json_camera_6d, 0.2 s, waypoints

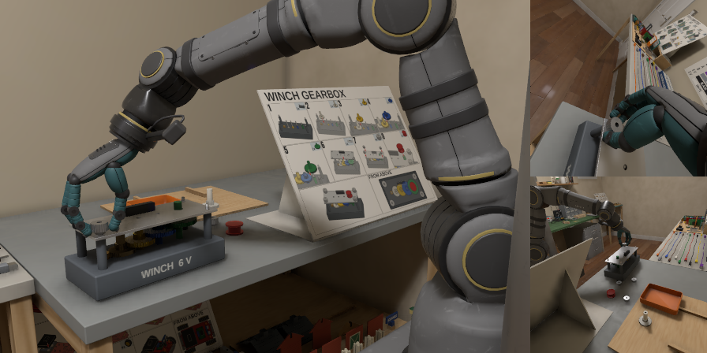R -218 64 633, 3 98 21, -94 9 -32, 21, tips 13 23 104, 20 56 105, 4 56 105. Base. Camera 290, -1 -98 -20
{"arm": {"position": [-0.218, 0.064, 0.633], "rotation": [0.336, 0.191, -0.922, -0.942, 0.095, -0.323], "gripper": 0.021, "thumb": [0.013, 0.023, 0.104], "index": [0.020, 0.056, 0.105], "middle": [0.004, 0.056, 0.105]}, "base": [0.000, 0.000, 0.000]}

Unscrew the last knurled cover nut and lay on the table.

{"arm": {"position": [-0.217, 0.064, 0.633], "rotation": [-0.180, 0.206, -0.962, -0.984, -0.027, 0.179], "gripper": 0.026, "thumb": [0.013, 0.020, 0.105], "index": [0.020, 0.059, 0.105], "middle": [0.004, 0.059, 0.105]}, "base": [0.000, 0.000, 0.000]}
